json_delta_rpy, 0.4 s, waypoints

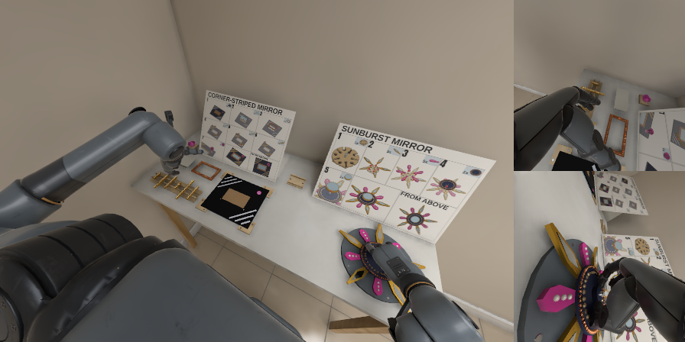R 469 -192 25, 55 -20 -81, 53 83 15, 12, tips 17 26 108, 26 65 109, 6 45 65, -13 42 57. L 375 509 164, 70 7 -71, 53 -72 45, 96, tips 17 13 122, 29 -106 123, 6 -107 125, -18 -107 121. Base. Camera 116 42 612, 57 36 -74, 54 -84 0

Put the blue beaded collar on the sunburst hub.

{"right": {"position": {"x": 0.2, "y": -4.1, "z": 34.6}, "rotation": {"roll": -0.2, "pitch": 0.1, "yaw": -0.5}, "grip": 0.26, "thumb": {"thumb_x": 0.5, "thumb_y": -10.3, "thumb_z": 0.7}, "index": {"index_x": 1.1, "index_y": 10.7, "index_z": 0.0}, "middle": {"middle_x": 0.0, "middle_y": -0.5, "middle_z": 4.3}, "ring": {"ring_x": 0.0, "ring_y": -1.0, "ring_z": 3.8}}, "left": {"position": {"x": 0.6, "y": -0.7, "z": 0.2}, "rotation": {"roll": 0.3, "pitch": -0.1, "yaw": 0.0}, "thumb": {"thumb_x": -0.1, "thumb_y": -0.1, "thumb_z": 0.0}, "index": {"index_x": 0.0, "index_y": 0.1, "index_z": 0.0}, "middle": {"middle_x": 0.0, "middle_y": 0.1, "middle_z": 0.0}}, "base": {"forward": 0.0, "left": -0.1, "turn_left": 0.0}}
